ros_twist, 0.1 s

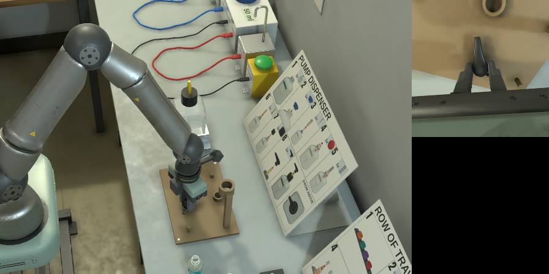R 480 6 32, 0 0 -100, 40 -92 0, 24. Base. Camera 261 -1044 1529, 16 64 -75, 98 -21 3

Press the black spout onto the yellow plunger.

twist: {linear: {x: 0.000, y: -0.002, z: 0.058}, angular: {x: 0.00, y: 0.00, z: 0.09}}
gripper: {position: 0.014}
cmd_vel: {linear: {x: 0.000, y: 0.000}, angular: {z: 0.00}}
